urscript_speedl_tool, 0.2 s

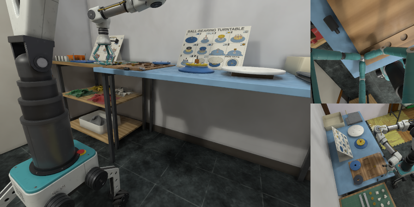R -320 105 996, 0 100 0, 2 0 -100, 10, tips 0 -11 166, 11 6 167, -10 6 167. Base. Camera 879, 1 33 94, 100 -2 0

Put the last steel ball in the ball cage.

speedl(in_tool([0.023, 0.007, -0.100, 0.00, 0.00, 0.00]), a=5)
rq_move(255)
set_thumb([0.000, 0.000, 0.000])
set_index([0.000, 0.000, 0.000])
set_middle([0.000, 0.000, 0.000])
set_base([0.000, 0.000, 0.00])
